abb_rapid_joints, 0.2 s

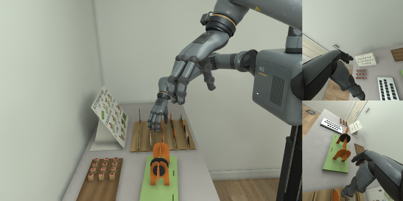R joints 32 80 -44 116 88 -44 -16, 537 -238 168, 0 1 -100, 60 80 1, 88, tips 16 -6 123, 28 99 124, 6 98 124, -17 99 121. L joints 98 95 -64 95 -95 92 -134, 539 333 533, 0 0 -100, -91 -42 0, 96, tips 17 13 122, 29 -106 123, 6 -107 125, -18 -107 121. Torso joints 771. Base. Camera 686 844 701, -9 -94 -34, -99 11 -4
T_ROB_R: MoveAbsJ [32.4,79.9,-44.1,116.4,88.4,-44.5,-15.6], vmax, fine, tool0;
T_ROB_R: g_MoveTo 87.7;
T_ROB_R: Set_thumb [16.4,-5.8,123.1];
T_ROB_R: Set_index [28.3,98.6,124.4];
T_ROB_R: Set_middle [5.6,98.1,124.4];
T_ROB_R: Set_ring [-17.2,98.7,120.9];
T_ROB_L: MoveAbsJ [97.6,95.4,-63.9,95.1,-95.2,91.7,-134.5], vmax, fine, tool0;
T_ROB_L: g_MoveTo 96.0;
T_ROB_L: Set_thumb [16.9,12.6,122.0];
T_ROB_L: Set_index [29.1,-106.0,123.5];
T_ROB_L: Set_middle [5.6,-106.9,124.6];
T_ROB_L: Set_ring [-18.0,-107.0,121.0];
Set_torso [771.2];
Set_base [0.0,0.0,0.0];

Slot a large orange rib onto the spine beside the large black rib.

T_ROB_R: MoveAbsJ [31.3,80.3,-41.2,110.9,101.5,-49.3,-35.6], vmax, fine, tool0;
T_ROB_R: g_MoveTo 87.8;
T_ROB_R: Set_thumb [16.6,-6.3,123.0];
T_ROB_R: Set_index [28.3,98.8,124.4];
T_ROB_R: Set_ring [-17.3,98.8,120.8];
